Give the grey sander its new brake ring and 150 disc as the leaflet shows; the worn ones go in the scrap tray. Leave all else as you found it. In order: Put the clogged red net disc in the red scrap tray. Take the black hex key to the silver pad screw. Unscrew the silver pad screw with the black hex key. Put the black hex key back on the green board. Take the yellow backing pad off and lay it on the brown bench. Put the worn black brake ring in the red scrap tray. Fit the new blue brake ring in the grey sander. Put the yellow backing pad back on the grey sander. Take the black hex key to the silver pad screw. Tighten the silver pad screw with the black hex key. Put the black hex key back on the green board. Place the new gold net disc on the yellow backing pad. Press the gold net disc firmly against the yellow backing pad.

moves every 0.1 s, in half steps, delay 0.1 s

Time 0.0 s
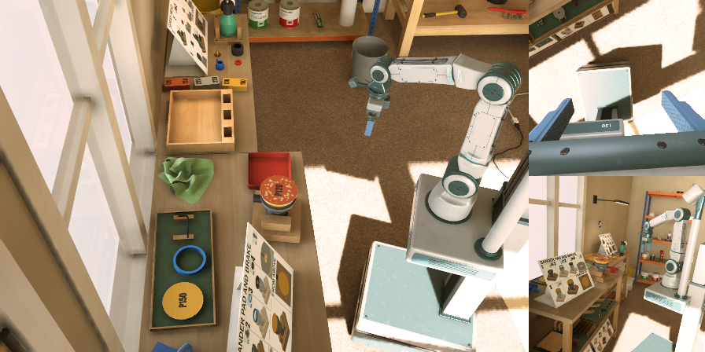C550 R601818578500600500528500596110e670731529

hold
B504500503
B513500511
B527501523
B541501535
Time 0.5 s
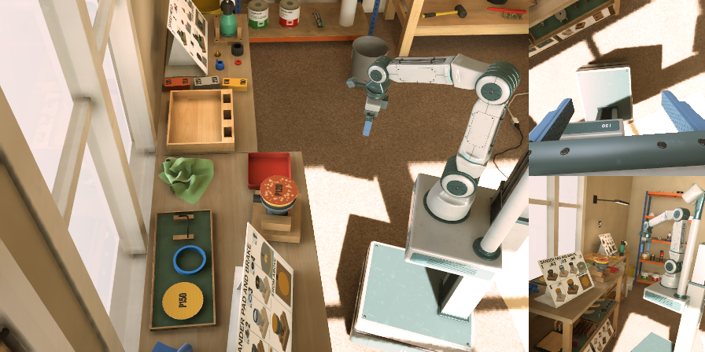C550 R598818577499600500527500596110e668731529

R496502499 B552502543
B560503548
B565503554
B567503555
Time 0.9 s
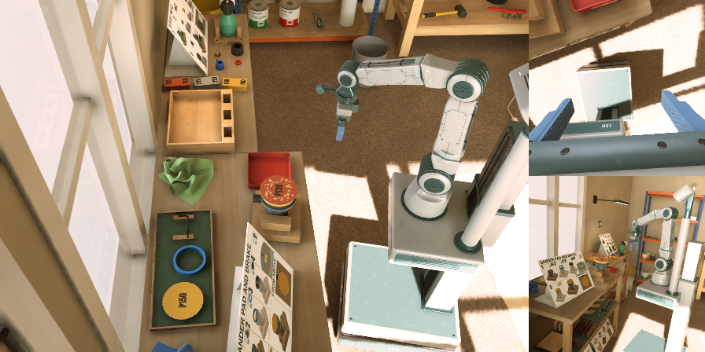C550 R570818570500600500514500599110e648731531

B565503553
B560503551
B553502543
B543502534
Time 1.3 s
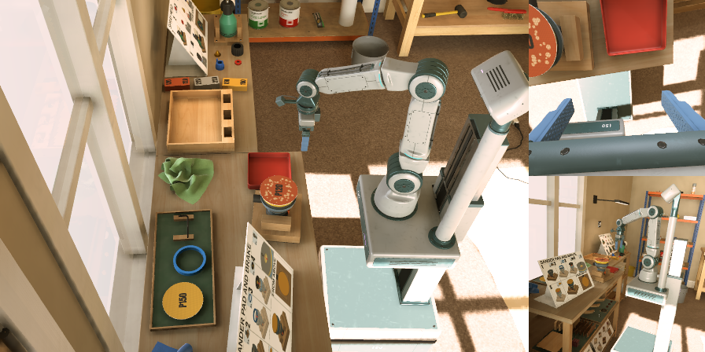C550 R542819559500600500501500600110e621731530

B530501524
B516501513
R504498502
hold
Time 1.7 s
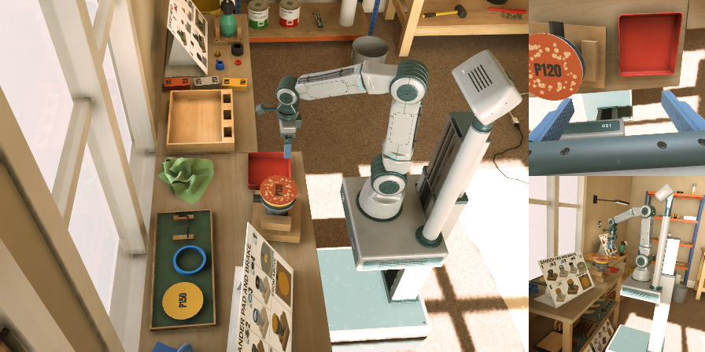C550 R526819551500600500493500600110e607731528

hold
hold
R498498500498500500460 B500500500
R497480494492504501460
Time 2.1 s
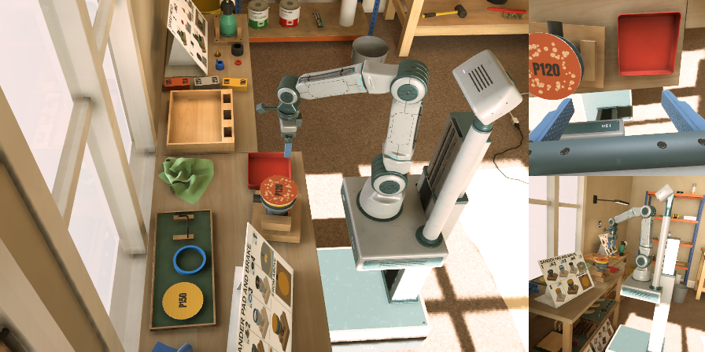C550 R527818551500600500494500600110e607731528

R493468487482510502460
R492486483472510501460
R492514483466508502460
R490528485462506502500
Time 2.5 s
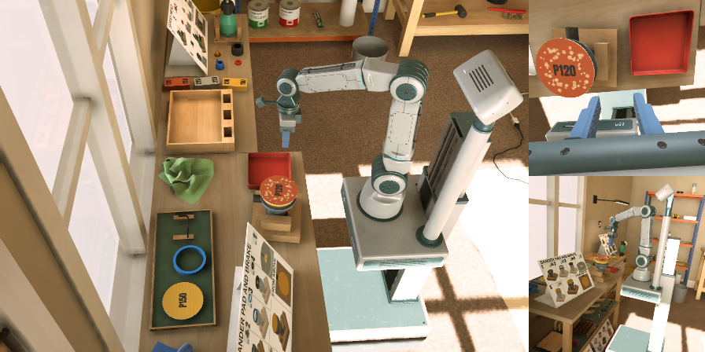C550 R525815549499599485499515599030e607731529

R494522485461506504500
R495518487462504502500
R497514488462504502500
R495512487459504503500
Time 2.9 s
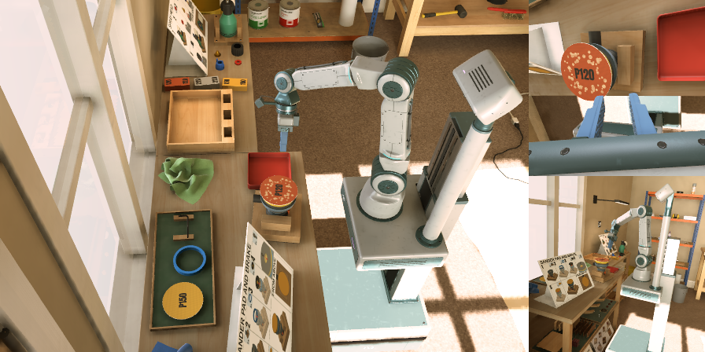C550 R524820546497591460502540591030e600732531

R497510488459502503500
R497508490462502502500
R497506492462502502500
R497504492462502502500
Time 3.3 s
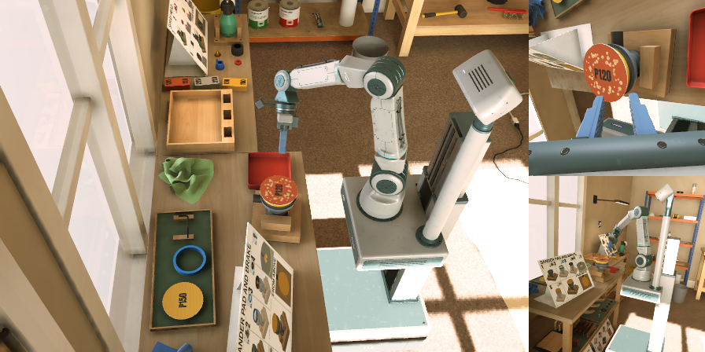C550 R523822544494577436503564577030e592733536

R499504492459502503500
R499504492460502501500
R499504492462502502500
R499504494462502502500
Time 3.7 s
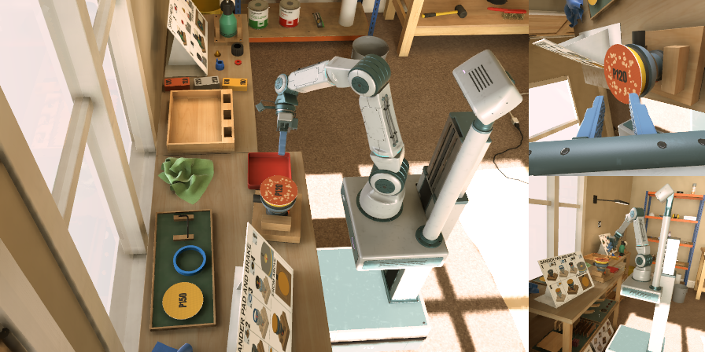C550 R523823542492556418503583556030e582737542

R498504496462502502500
R498504496460500501500
R498504496462500502500
R500514496464500502500
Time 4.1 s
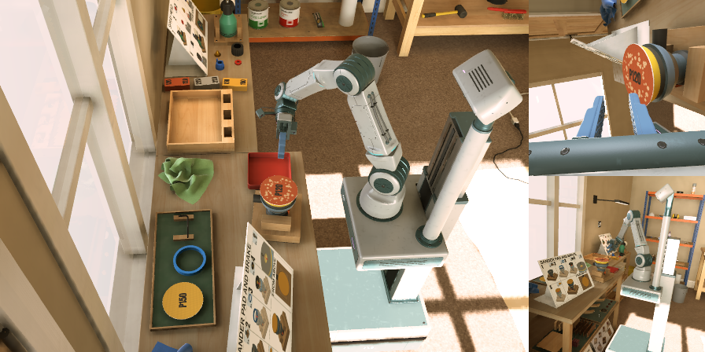C550 R523824541491531406502595531030e573742549

R500524498470500501500
R500520498480500500500
hold
hold
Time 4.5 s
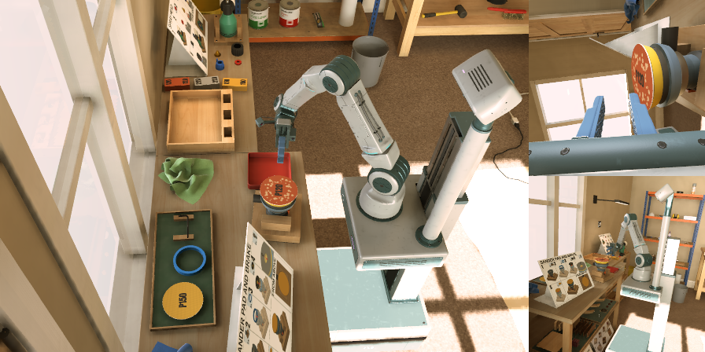C550 R523827541491514401501599514030e565749557

R500500500
R498506500500500500484
R499534492
R500562484
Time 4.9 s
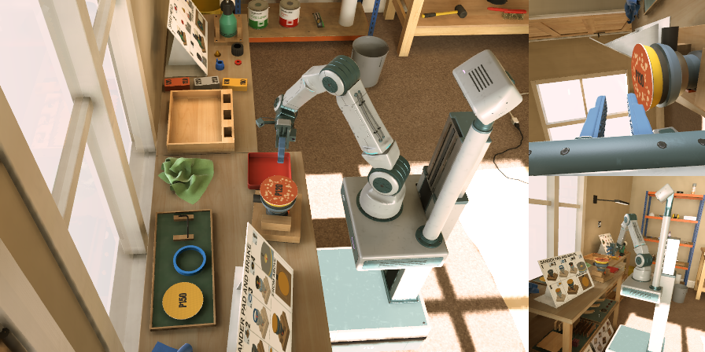C550 R523828541491514401501599514014e564750557

R500572482
R500558484
R501532490
R500512496
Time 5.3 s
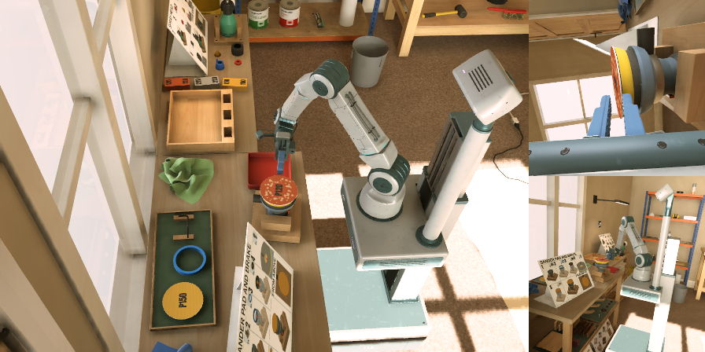C550 R523841537491513401501599513014e558756560

hold
R500500500
hold
R499500490
R500498480
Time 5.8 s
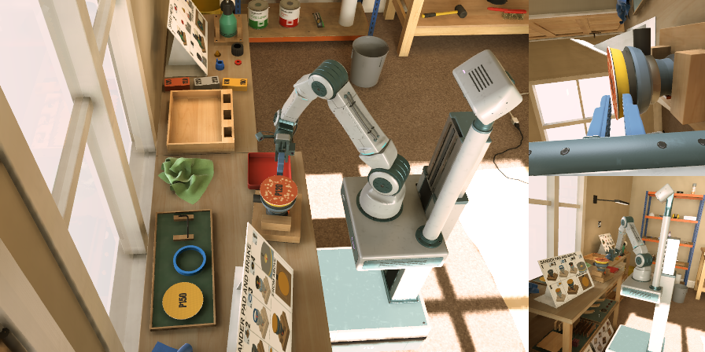C550 R523841537491514401501599514014e557756560

R500492482
R499484494
R500480498
R500478496
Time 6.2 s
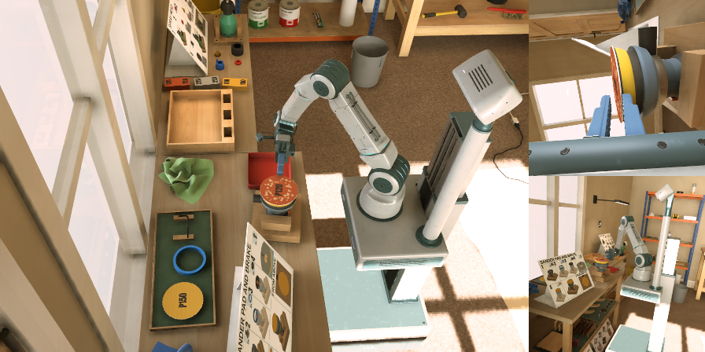C550 R523839535491514401501599514014e558755559

R499484488
R498492480
R497498471
R495498469500500500496
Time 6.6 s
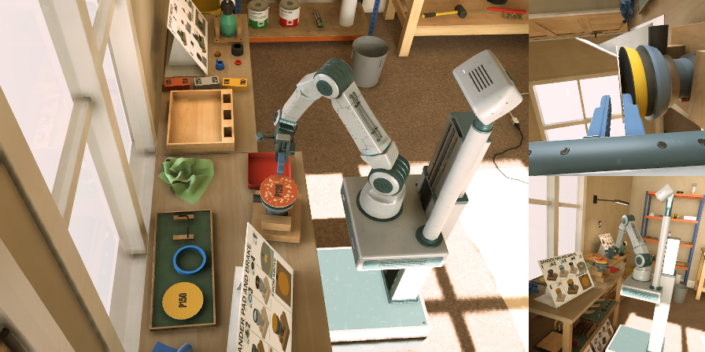C550 R523837532491514401501599514014e560753557

R497500470
R497502473
R498504484
hold
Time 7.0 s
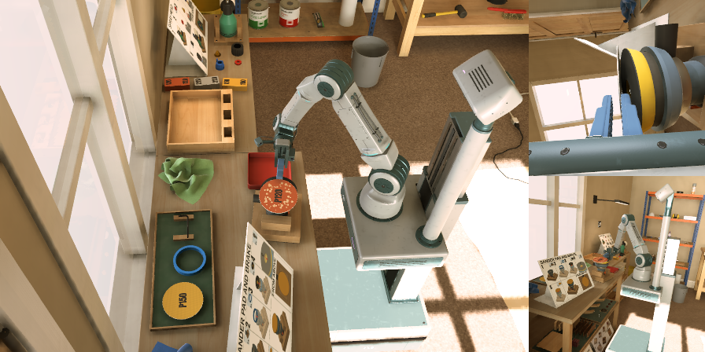C550 R522837526491514401501599514010e560752554

hold
R502498500500500500490
hold
R500500500
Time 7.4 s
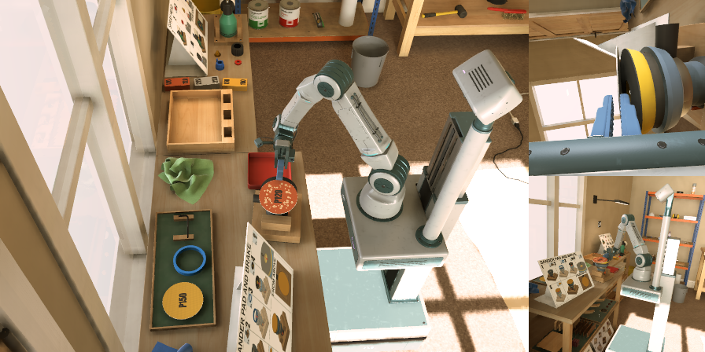C550 R522837525491514401501599514000e560751554

hold
R499494506
R503466529
R506440551
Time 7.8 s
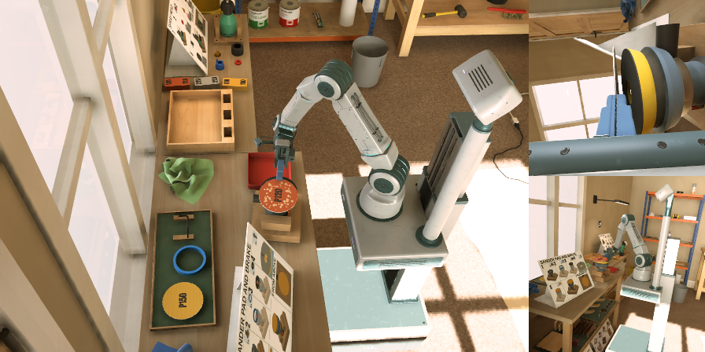C550 R522836526491514401502599514000e560751554

R505450543
hold
R498498500
hold
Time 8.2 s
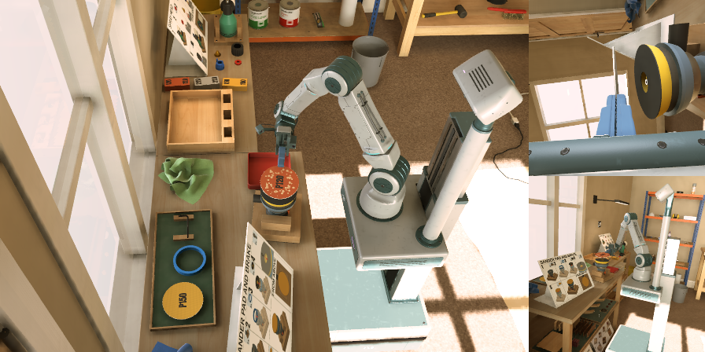C550 R523828533491514401501599514000e565748554

R500492502
R497460506508504497500
R496424514517506494500
R498406520525510491500
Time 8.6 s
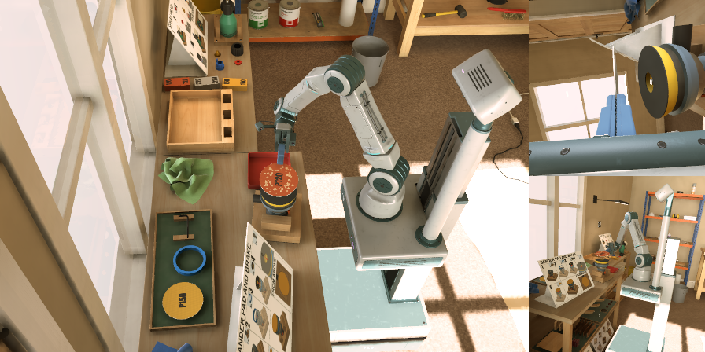C550 R522823534489518402503598517000e568746553

R495412530529512489500
R489424547534514488500
R487440563534514488500
R485464579534516488500
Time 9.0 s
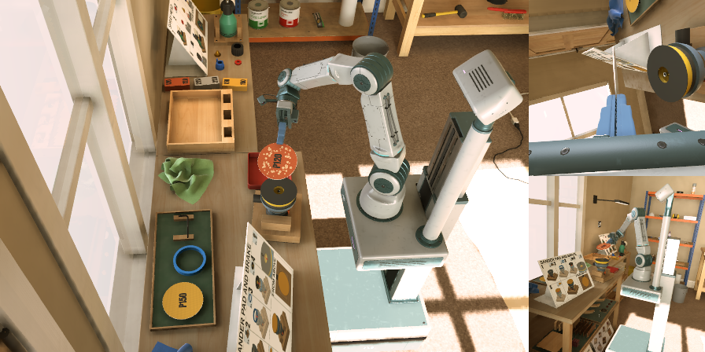C550 R521806541484539409513592538000e584737543

R482490588533516490500
R481514592533516490500
R484536589533516490500
R485562575533518492500
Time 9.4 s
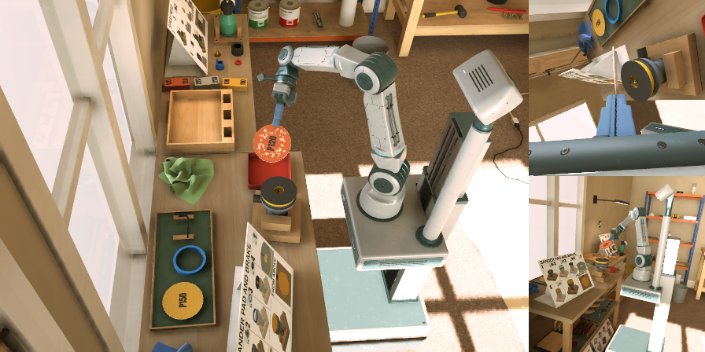C550 R517805559478561423525579556000e587736543

R489582559533520492500
R493598541533520492500
R495606530531518492500
R497610522527516493500
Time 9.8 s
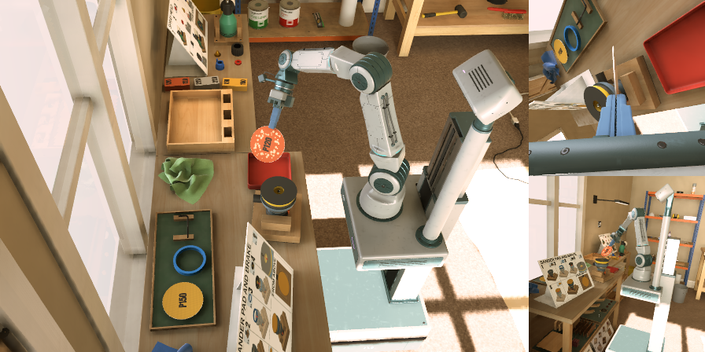C550 R515822570474577442538563568000e584737545

R498606520523514495500
R499570512
R500528504
hold
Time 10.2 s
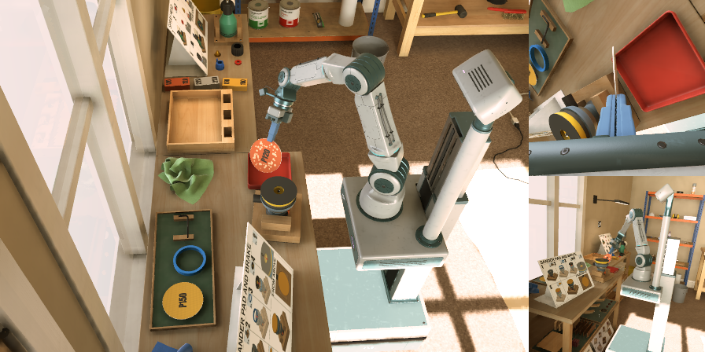C550 R514839574472585454545553572000e579739545

hold
R502528500
R502556502e469516510
R504574504
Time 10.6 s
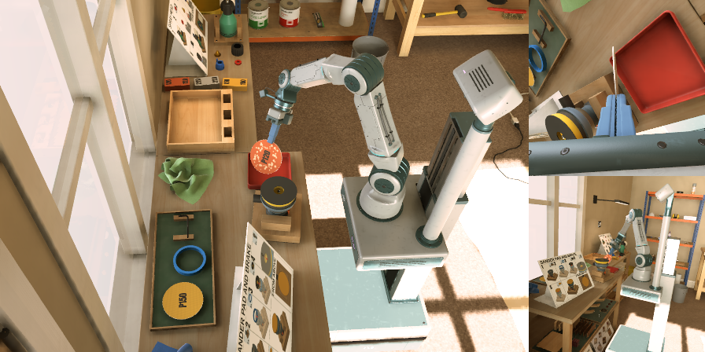C550 R515843574472585455545553572000e578739546

R502570504
R504556502
R502538502502500500514
R500518500502500500512
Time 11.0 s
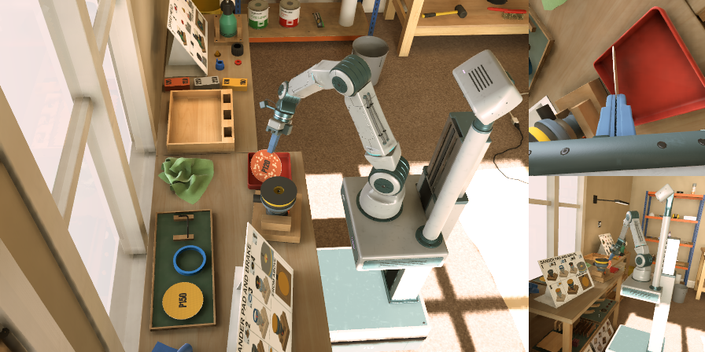C550 R515856574472585455545553572001e571744550

hold
R500500500
R502502502
R507510511
R514522522
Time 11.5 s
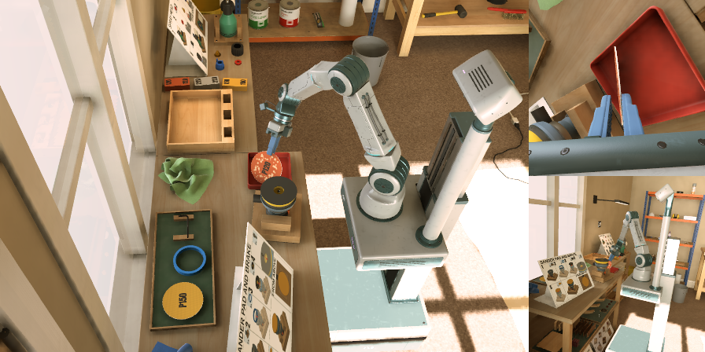C550 R515857574472585455545553572012e570745551

R519534530
R520542533
R521548531
R517550526
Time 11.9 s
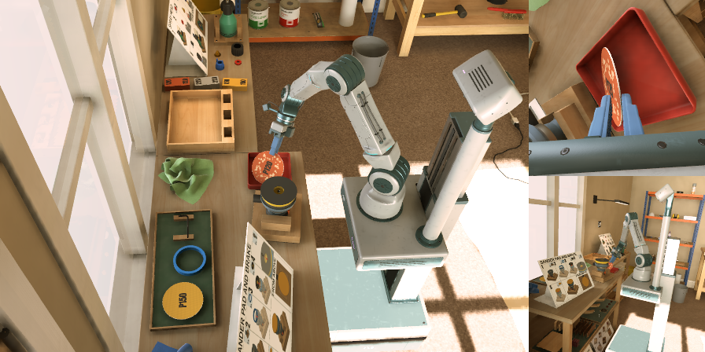C550 R518862579472585455545553572012e567748556

R512546519
R509540513
R505532509
R503520506
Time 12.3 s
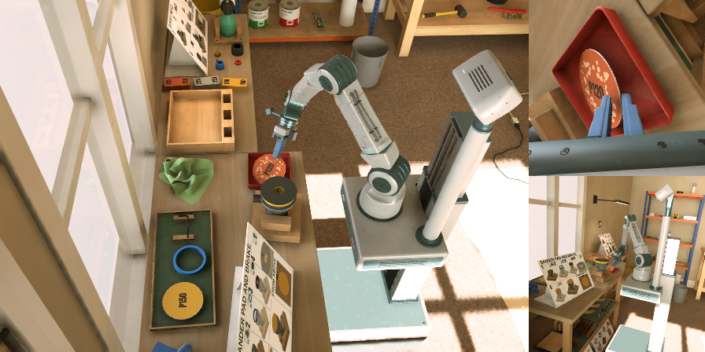C550 R522873584472585455545553572012e563753562

R507498511
R510474515
R512454519
R510446517
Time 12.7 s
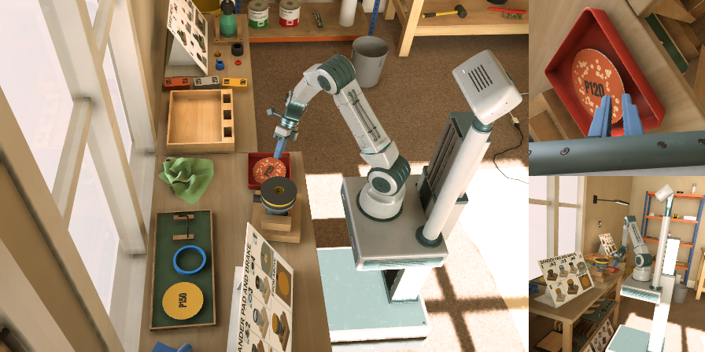C550 R523873586472585455545553572012e563753563

R510442517
R510446515
R507466511
R504486504
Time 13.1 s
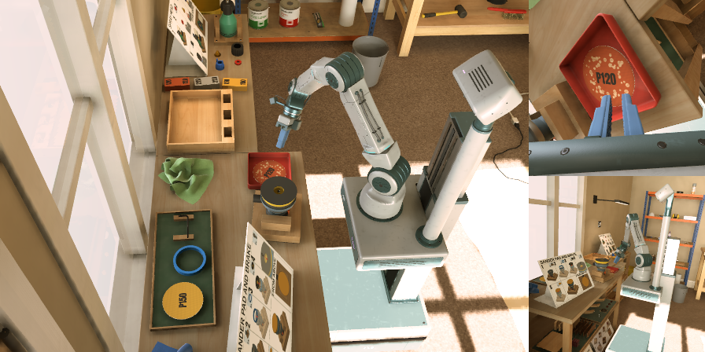C550 R525862590472585455545553572012e569749560

hold
hold
R471480472497506494540
R440462447495512489540
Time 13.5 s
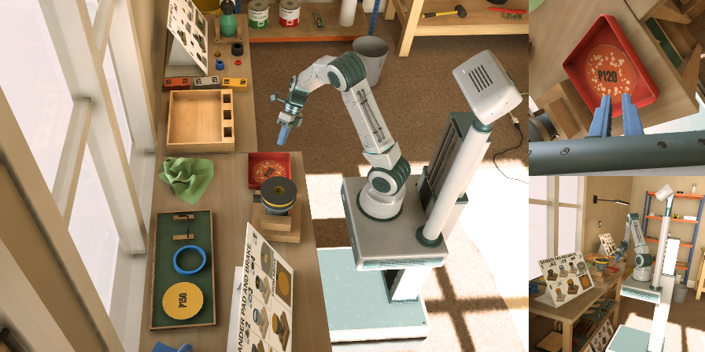C550 R525860590472585455545553572012e569748560

R418462426494516483540
R418474426492520479540
R416486426493522477530
R414492424493522477500e459512455
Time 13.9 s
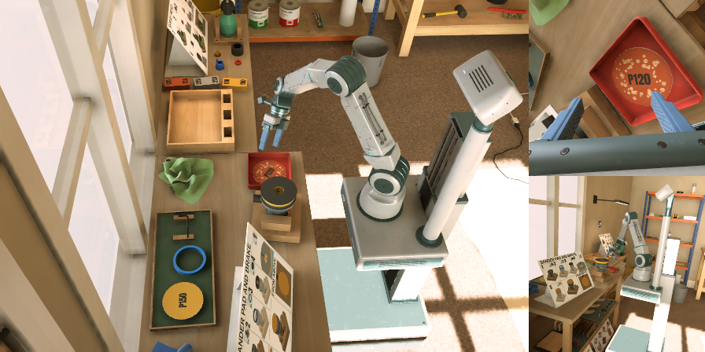C550 R511854578477586454558550565093e567746551

R414494422493522477500e453518456
R414496424493522477500
R414498426495524477500
R414500426495524477500
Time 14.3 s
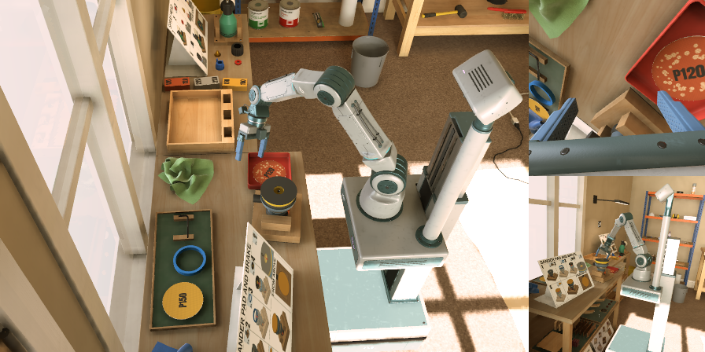C550 R494853562484587453574542552100e558750542

R414500424495524477500
R414502424495522477500
R414502424496522479500
R414506424497524477500
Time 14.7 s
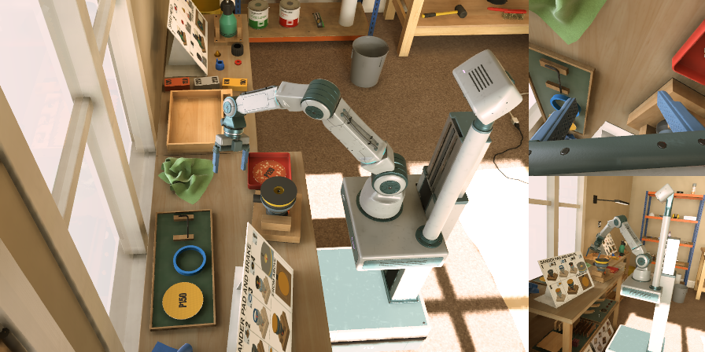C550 R477853547491587452588529538100e548757535

R416508424497524477500
R416512426497524477500
R416522426499522478500
R418534428499522478500
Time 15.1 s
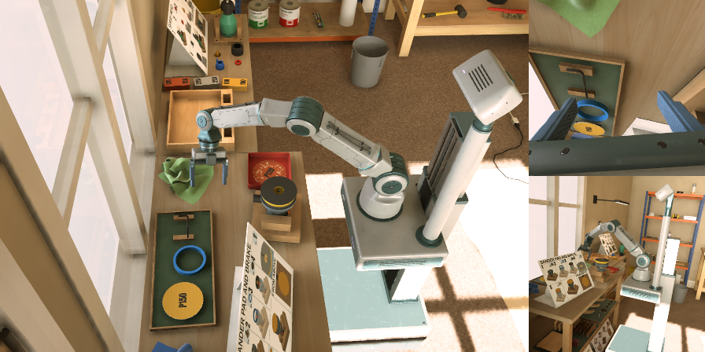C550 R459854531498587451596515522100e537768529

R425552433498520482500
R436562444500516486500
R462546465
R483520488
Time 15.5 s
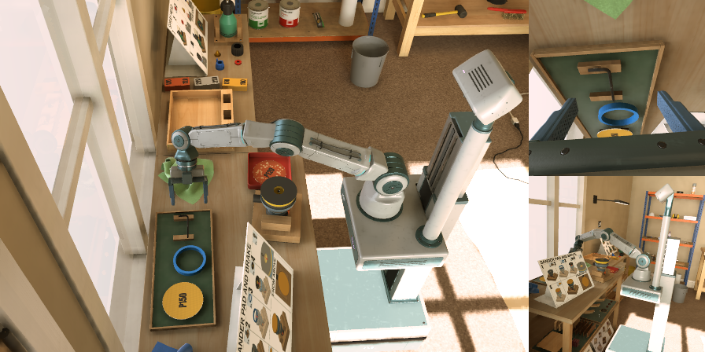C550 R445864517504587451600501509100e525788526

R498498502498502502500
hold
hold
R504532482500500502460
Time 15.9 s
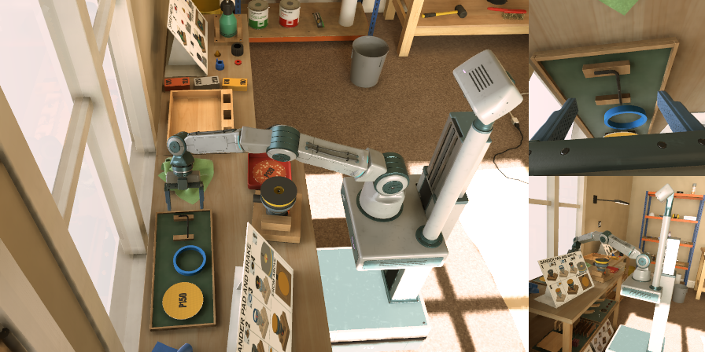C550 R443866516504587450600499507100e524792526

R508560467500498500460
R508564465500498500460
R503542476500500500460
R502528484500500500462e498514484
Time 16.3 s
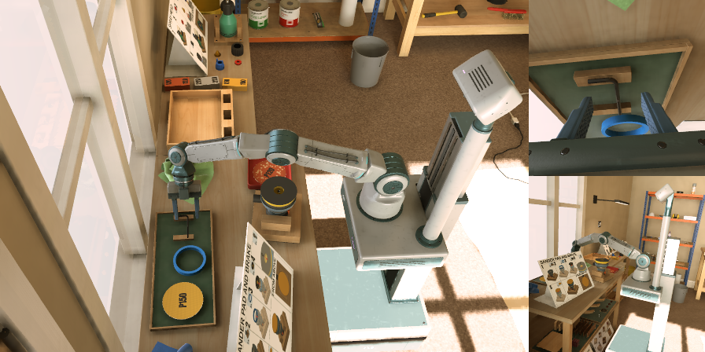C550 R444875511504586450600500508060e523794524

R502528484
R501520490
hold
R500500500500500500478
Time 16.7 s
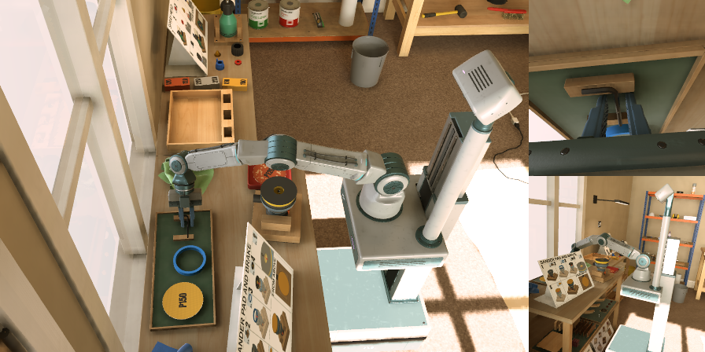C550 R444881508504586450600500508022e522797521

hold
hold
hold
R500494500
R500466500
